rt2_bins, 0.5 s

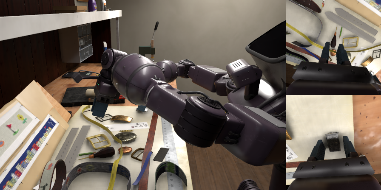R 703 -240 51, 32 -1 -95, -2 -100 0, 53. L 808 226 213, 34 12 -93, 35 -94 1, 23. Camera 598 988 532, 8 -94 -32, -100 -8 -1

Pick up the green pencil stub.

0 129 148 187 146 127 128 110 176 115 69 128 128 128 193
